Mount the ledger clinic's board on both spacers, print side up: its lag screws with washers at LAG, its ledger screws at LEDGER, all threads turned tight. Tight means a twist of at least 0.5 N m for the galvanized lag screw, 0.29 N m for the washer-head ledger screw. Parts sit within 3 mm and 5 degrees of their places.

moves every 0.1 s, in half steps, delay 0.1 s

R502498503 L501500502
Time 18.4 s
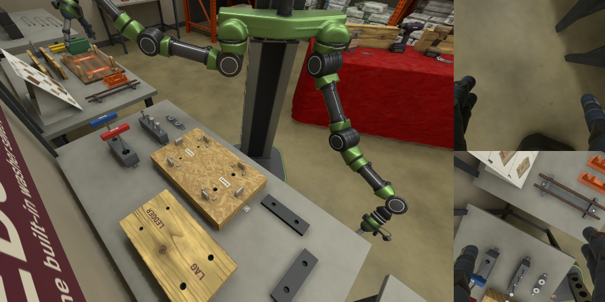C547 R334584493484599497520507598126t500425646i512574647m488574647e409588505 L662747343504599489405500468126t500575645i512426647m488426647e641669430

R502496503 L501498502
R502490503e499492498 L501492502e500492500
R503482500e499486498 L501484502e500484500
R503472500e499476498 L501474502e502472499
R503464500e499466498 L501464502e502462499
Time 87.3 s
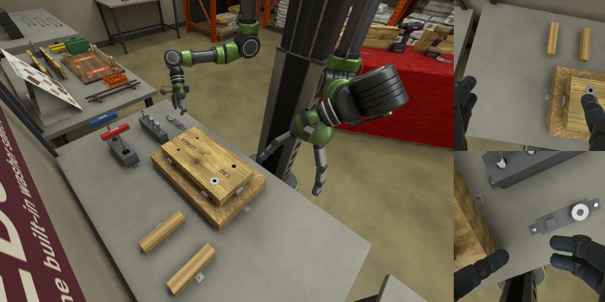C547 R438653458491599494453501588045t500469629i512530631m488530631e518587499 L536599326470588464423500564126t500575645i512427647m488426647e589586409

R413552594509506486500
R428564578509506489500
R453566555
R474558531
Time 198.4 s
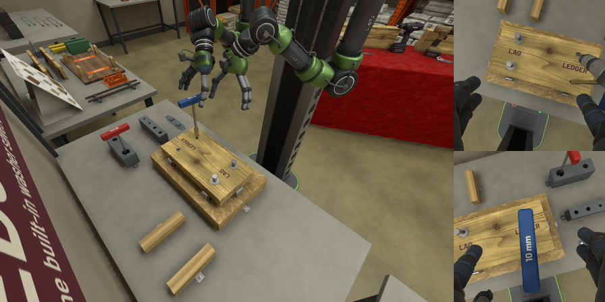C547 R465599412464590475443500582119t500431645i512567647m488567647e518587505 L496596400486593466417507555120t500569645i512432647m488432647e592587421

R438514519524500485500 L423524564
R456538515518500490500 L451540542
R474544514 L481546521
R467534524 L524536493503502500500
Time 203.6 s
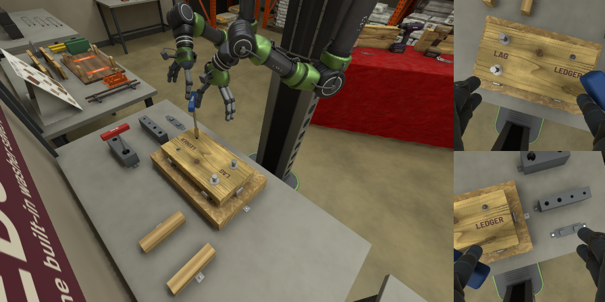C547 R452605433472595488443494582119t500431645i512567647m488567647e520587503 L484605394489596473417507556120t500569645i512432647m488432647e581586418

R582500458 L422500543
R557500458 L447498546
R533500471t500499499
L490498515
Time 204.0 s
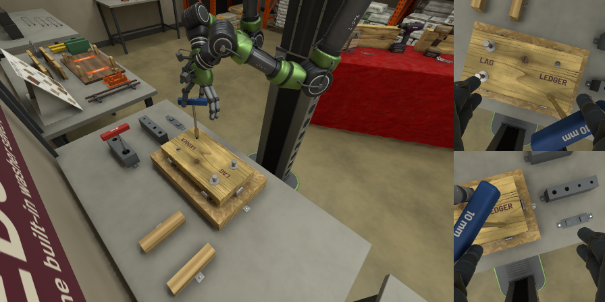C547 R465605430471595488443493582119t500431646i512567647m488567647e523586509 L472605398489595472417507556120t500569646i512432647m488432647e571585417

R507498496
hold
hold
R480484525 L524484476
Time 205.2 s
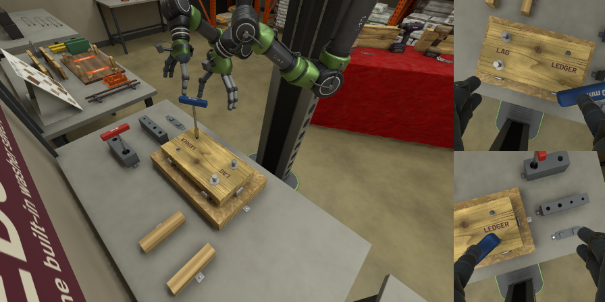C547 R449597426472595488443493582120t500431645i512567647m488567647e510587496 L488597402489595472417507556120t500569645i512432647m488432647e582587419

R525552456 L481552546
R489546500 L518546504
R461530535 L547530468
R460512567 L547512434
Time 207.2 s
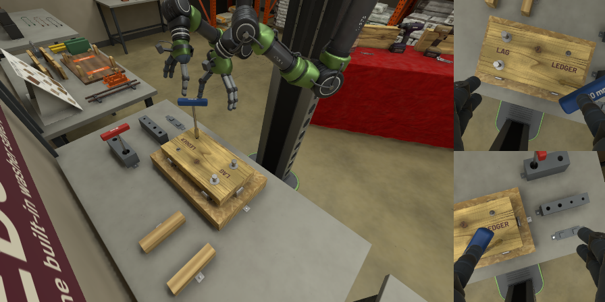C547 R449598426472595488443493582120t500431645i512567647m488567647e510587496 L488597402489595472417507556120t500569645i512432647m488432647e582587419

R526552458 L481552546
R490546501 L518546504
R461530535 L547530468
R460512567 L547514434
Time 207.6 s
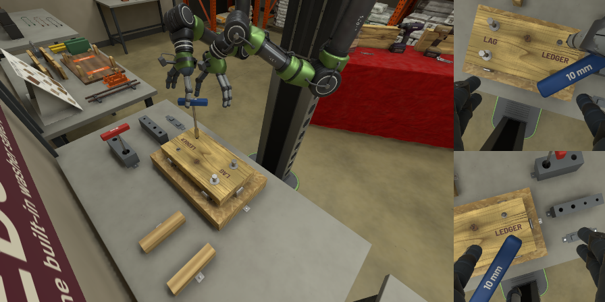C547 R452604417472595488443493582120t500431645i512567647m488567647e511587495 L484604411489595472417507556120t500569645i512432647m488432647e582587420

R475506586 L531504414
R509502592 L495502409
R543500584 L461500418
R573500557t500501501 L431500444
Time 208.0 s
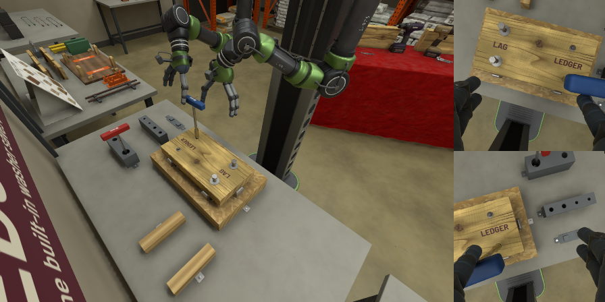C547 R448606428472595488443494582120t500430645i512567647m488567647e514587499 L489605400489596472417507556120t500569645i512432647m488432647e587587420

R590500526 L414500475
R591500487 L412500516
R578498463 L425496540
R536486482 L469484519
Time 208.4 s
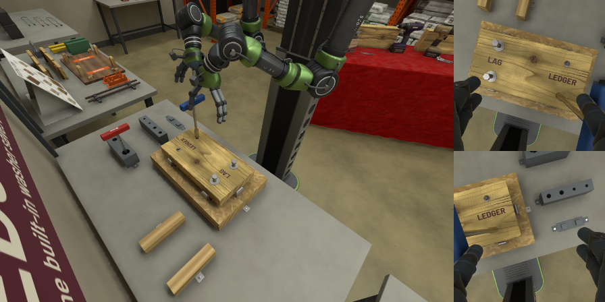C547 R459606434472595488443493582119t500432646i512567647m488567647e524586508 L477606394489596472417507556120t500569645i512432647m488432647e575586417

R487470515t500499499 L517470486
R437456528 L570458474
R407452513 L602454490
R408460469 L600460534
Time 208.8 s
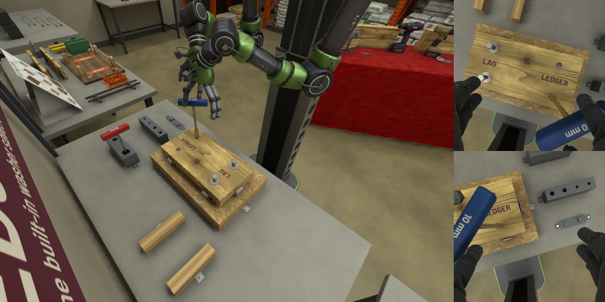C547 R460603433472595488443493582119t500431645i512567647m488567647e523586507 L476602394489595472417507556120t500569645i512432647m488432647e573585417

R429474430 L576474572
R483492405 L520494598
R529512401 L473512602
R540536424 L462536579
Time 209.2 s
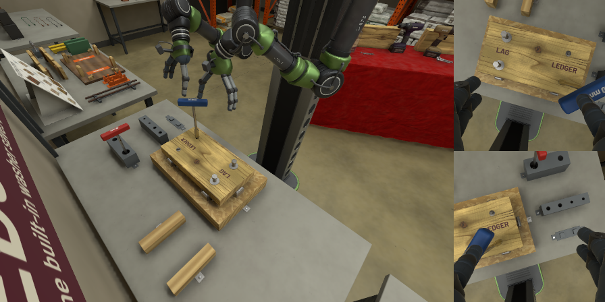C547 R449598426472595488443493582120t500431645i512567647m488567647e511587496 L488598402489595472417507556120t500569645i512432647m488432647e582587419

R525552456 L480552548
R489546500 L518546504
R461530535 L547530468
R460512567 L549514435
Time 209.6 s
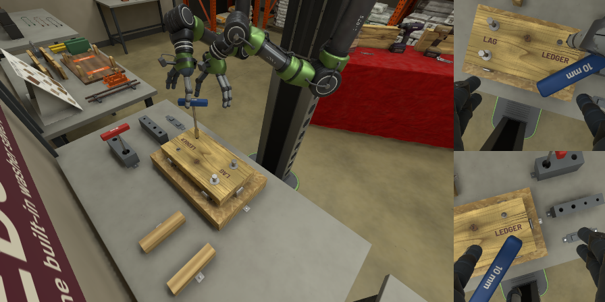C547 R452604417472595488443493582120t500431645i512567647m488567647e511587495 L484604411489595472417507556120t500569645i512432647m488432647e582587420

R476504587 L531504414
R510502593 L495502409
R543500584 L461500418
R573500557 L431500444
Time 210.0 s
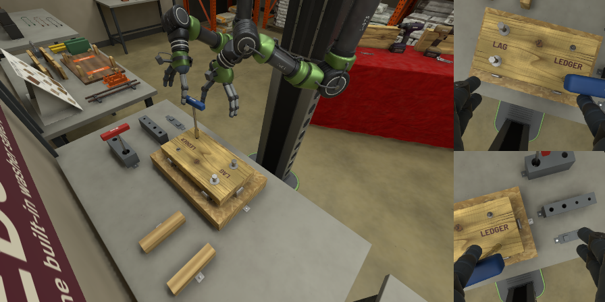C547 R448606428472595488443494582120t500431645i512567647m488567647e514587499 L489606400489595472417507556120t500569645i512432647m488432647e587587420

R590500526t500500501 L414498475
R591500487 L412498513
R581500460 L422498543
R556500457 L447500546
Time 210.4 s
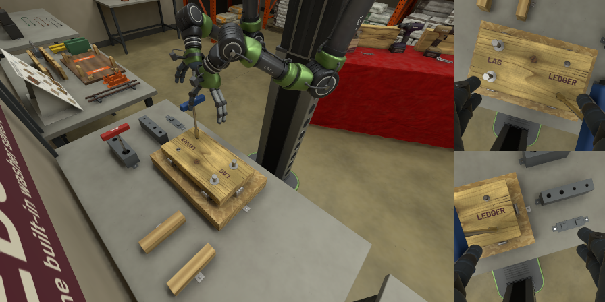C547 R459606434472595488443493582120t500431646i512567647m488567647e524586508 L477606394489596472417507556120t500569645i512432647m488432647e575586417

R533500471
Rt500500499 L490500515
hold
hold
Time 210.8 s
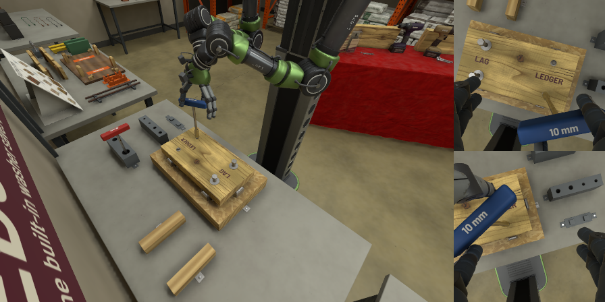C547 R466607429472595488443493582119t500431646i512567647m488567647e523586510 L470606399489595472417507556120t500569645i512432647m488432647e570584417

hold
hold
L501498501
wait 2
L503496500
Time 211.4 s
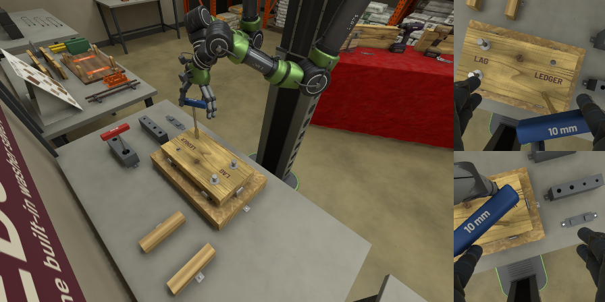C547 R466607428472595488443493582119t500431645i512567647m488567647e523586510 L470606399489595472417507556120t500569645i512432647m488432647e570584417

hold
hold
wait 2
R480484525 L523486475
R456470546 L549470455
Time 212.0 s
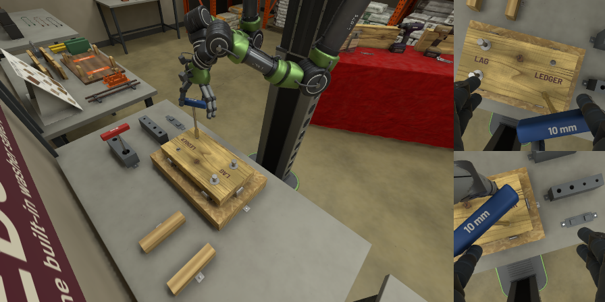C547 R466607428472595488443493582119t500431645i512567647m488567647e523586510 L470606399489595472417507556120t500569645i512432647m488432647e570584417

R422456543 L582458458
R402452517 L605452484
R407460471 L599460532
R429472430 L574474573
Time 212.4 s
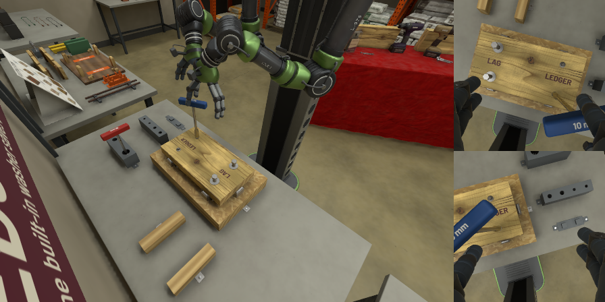C547 R457602434472595487443494582119t500431645i512567647m488567647e521587505 L480601394489595472417506556120t500569645i512432647m488432647e576586417

R483492405 L520494598
R529510401 L473512602
R543536424 L462536579
R526552458 L481552546
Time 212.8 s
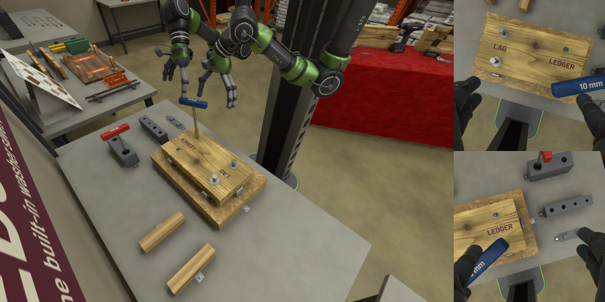C547 R450599422472595488443493582119t500431645i512567647m488567647e510587495 L486599406489595472417507556120t500569645i512432647m488432647e582587420

R489546500 L518546504
R460530536 L547530468
R460512567 L549514435
R475504586 L531506414
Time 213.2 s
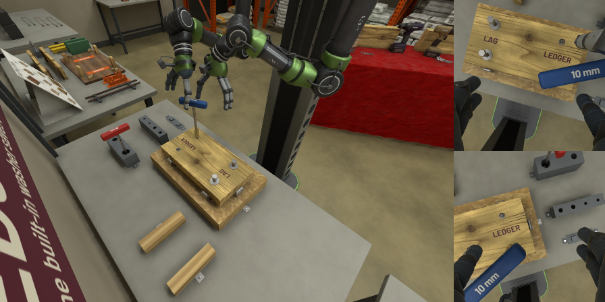C547 R451606418472595488443493582119t500431645i512567647m488567647e511587496 L485605409489595472417507556120t500569645i512432647m488432647e585587420

R510502591 L495502409
R543502584 L461500418
R573500557 L431500444
R590500526 L414498475
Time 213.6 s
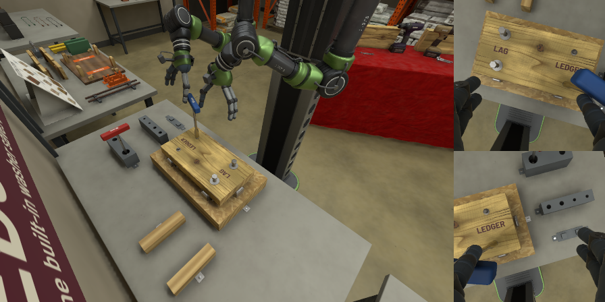C547 R449607431472595488443494582120t500431645i512567647m488567647e517587501 L487606397489596473417507556120t500569645i512432647m488432647e585587419

R591500487 L414498515
R578498463 L426496539
R534484483 L469484519
R487470515 L517470486
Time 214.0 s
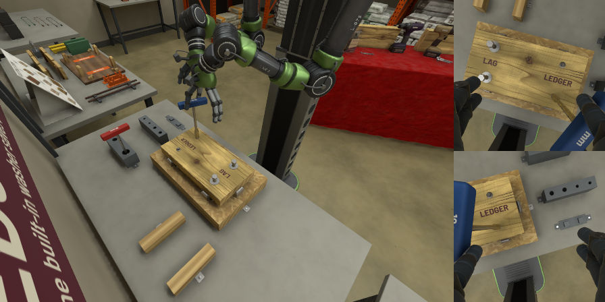C547 R462607432472595488443493582119t500431645i512567647m488567647e524586509 L474606395489595472417507556120t500569645i512432647m488432647e573585417

R437456528 L568458475
R408452512 L601454491
R408460469 L600460534
R429474430 L576474572
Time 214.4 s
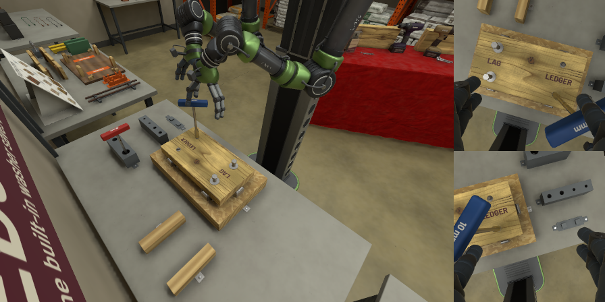C547 R457602434472595488443494582119t500431645i512567647m488567647e521587505 L480601394489595472417507556120t500569645i512432647m488432647e576586417

R483492405 L520494598
R528512400 L473512602
R540536424 L462536579
R526552458 L478552546
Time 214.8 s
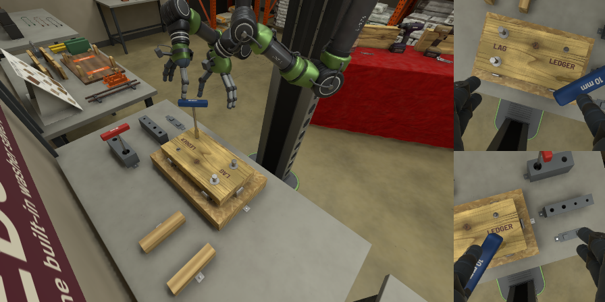C547 R450600422472595488443493582119t500431645i512567647m488567647e510587495 L486599406489595472417507556120t500569645i512432647m488432647e582587420

R489546500 L518546504
R461528535 L547530468
R460512567 L550514434
R476504587 L531506414
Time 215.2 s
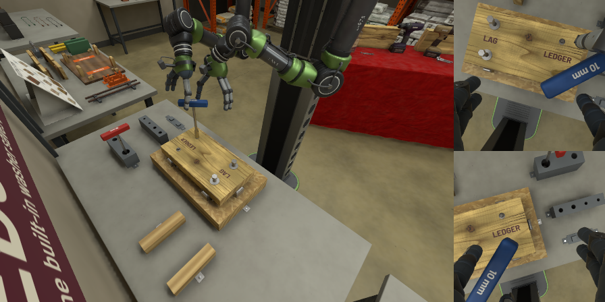C547 R451606418472595488443493582119t500431645i512567647m488567647e511587496 L485606410489595472417507556120t500569645i512432647m488432647e585587420

R509502592 L495502409
R543502584 L461500418
R571500559t500500501 L431498444
R590500526 L414498475
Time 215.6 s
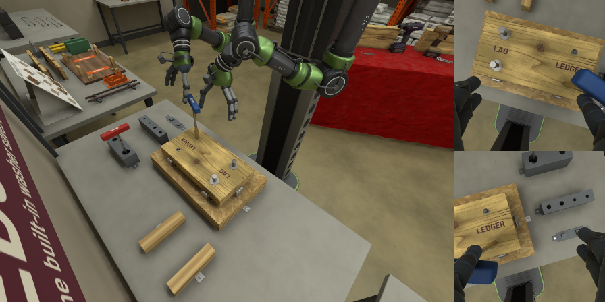C547 R449607431472595488443494582120t500431645i512567647m488567647e517587501 L487607397489596473417507556120t500569645i512432647m488432647e585587419

R591500487 L412500516
R578498463 L426498539
R536486482 L469486519
R487470515t500500499 L517470486
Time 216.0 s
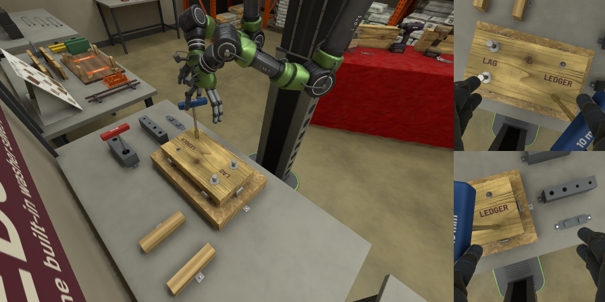C547 R462607432471595488443493582119t500431646i512567647m488567647e525586509 L474607395489595472417507556120t500569645i512432647m488432647e573585417

R437456528 L568456475
R408452512 L599452490
R408460469 L600460534
R429474430 L576474572
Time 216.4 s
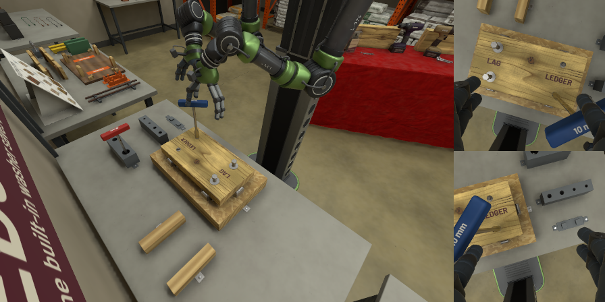C547 R457602434472595488443494582119t500431645i512567647m488567647e521587505 L480602394489595472417507556120t500569645i512432647m488432647e576586417

R483492405 L520494598
R528510400 L473512602
R540534424 L462536579
R526552458 L481552546
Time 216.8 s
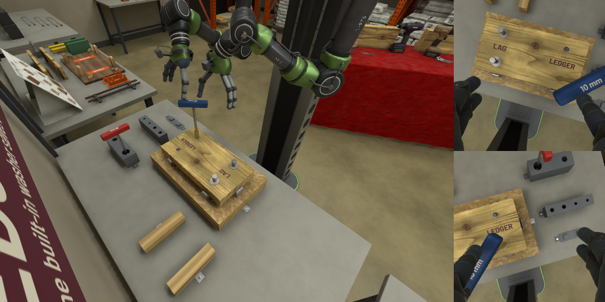C547 R450600422472595488443493582119t500431645i512567647m488567647e510587495 L486599406489595472417507556120t500569645i512432647m488432647e582587420

R489546500 L518546504
R461530535 L547530468
R460514567 L549514435
R475504586 L531506414
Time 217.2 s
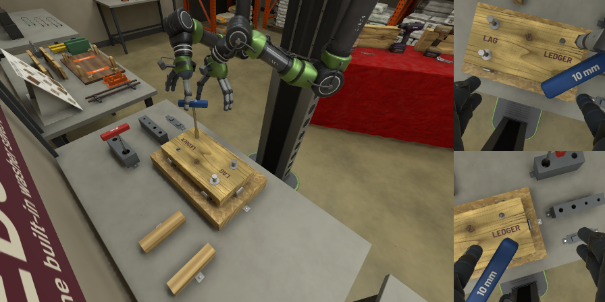C547 R451607418472595488443493582119t500431645i512567647m488567647e511587496 L486606409489595472417507556120t500569645i512432647m488432647e585587420

R509502592 L495502409
R543500584 L461500418
R571500559 L431500444
R590500526 L414500475
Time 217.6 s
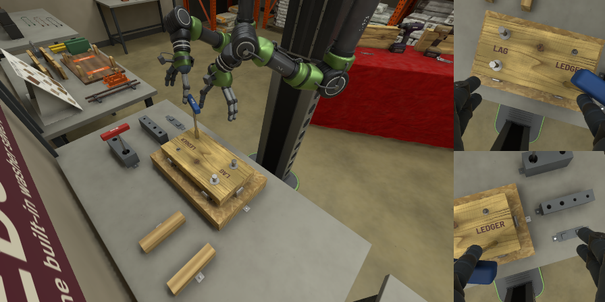C547 R449608431472595488443494582119t500431645i512567647m488567647e517587501 L487607397489596473417507556120t500569645i512432647m488432647e585587419

R592500485 L411500515
R582500458 L422498543
R557500458 L447498546
R534500472
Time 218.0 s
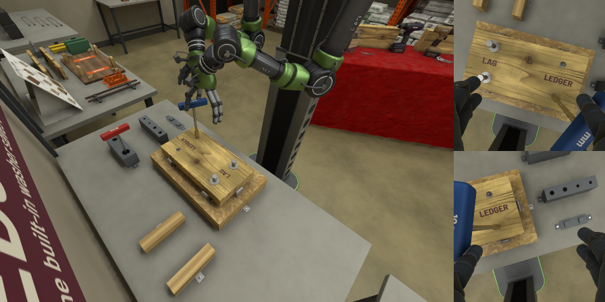C547 R462608432471595488443493582119t500431645i512567647m488567647e525586510 L474607395489595472417507556120t500569645i512432647m488432647e573585417

L490498515
hold
R504498499
hold
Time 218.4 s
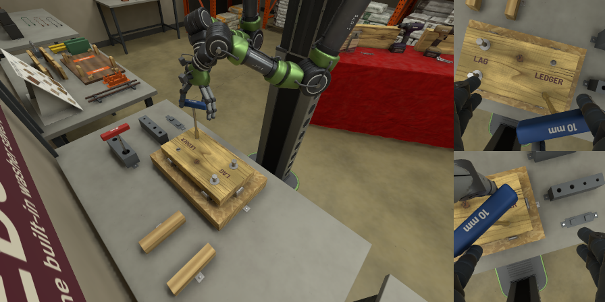C547 R466608428472595488443493582119t500431645i512567647m488567647e524586511 L470607399489595472417507556120t500569645i512432647m488432647e570584417

hold
hold
R500500500
hold
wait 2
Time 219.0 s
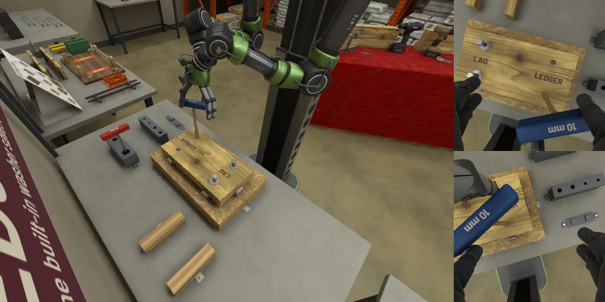C547 R466608428472595488443493582119t500431645i512567647m488567647e524586510 L470607399489595472417507556120t500569645i512432647m488432647e570584417

R480484525t500499501 L526486475
R456470546 L550470454
R422456543 L584456457
R402452517 L603452486
R407460471t500501499 L599460532
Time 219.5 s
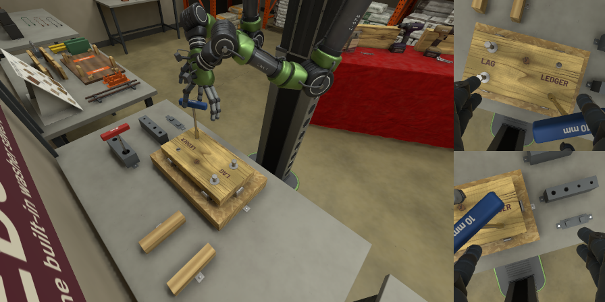C547 R461605433472595488443494582120t500430646i512567647m488567647e524586508 L476604394489595472417507556120t500569645i512432647m488432647e573585417

R429472430 L574474573
R483492405 L520494598
R529510401 L473512602
R543536424 L462538579
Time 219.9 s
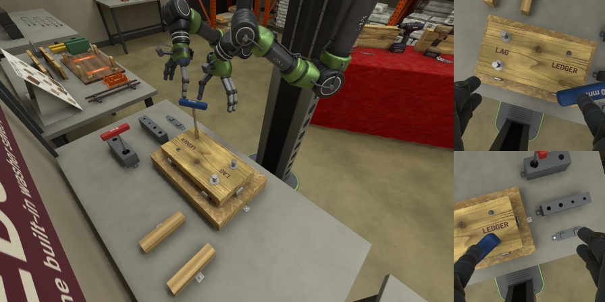C547 R448600426472595488443493582119t500431645i512567647m488567647e511587496 L488599402489595472417507556120t500569645i512432647m488432647e583587419

R527552456 L480552548
R490546498 L517546506
R461530532 L546530472
R457512562 L550514440
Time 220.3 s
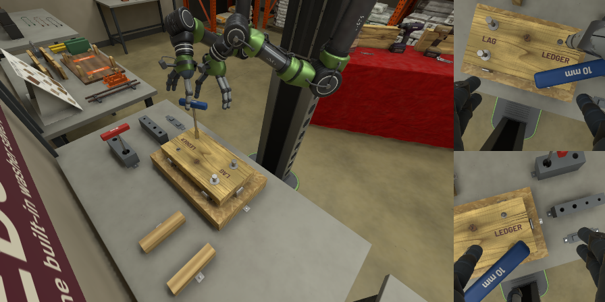C547 R452606416472595489443493582119t500431645i512567647m488567647e511587496 L483605411489595472417507556120t500569645i512432647m488432647e583587420

R471504579 L535504421
R500500586 L504500415
R532500584 L474500419
R560500567t500500501 L444500437
